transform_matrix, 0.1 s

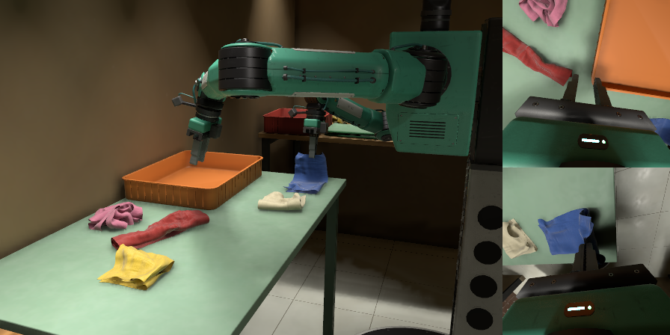R 426 -229 94, 0 21 -98, -5 -98 -21, 2. L 646 210 163, 27 0 -96, -1 -100 0, 30. Base. Camera 20 1396 489, 35 -90 -26, -93 -36 -1
right matrix: 0.999 -0.045 0.002 0.426 -0.045 -0.977 0.207 -0.229 -0.007 -0.207 -0.978 0.094; gripper: 0.002
left matrix: 0.963 -0.007 0.270 0.646 -0.007 -1.000 0.000 0.210 0.270 -0.002 -0.963 0.163; gripper: 0.030
base: 0.000 0.000 0.000

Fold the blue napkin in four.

right matrix: 0.999 -0.037 -0.001 0.425 -0.036 -0.998 0.055 -0.206 -0.003 -0.055 -0.999 0.100; gripper: 0.004
left matrix: 0.963 -0.007 0.270 0.646 -0.007 -1.000 -0.001 0.210 0.270 -0.001 -0.963 0.163
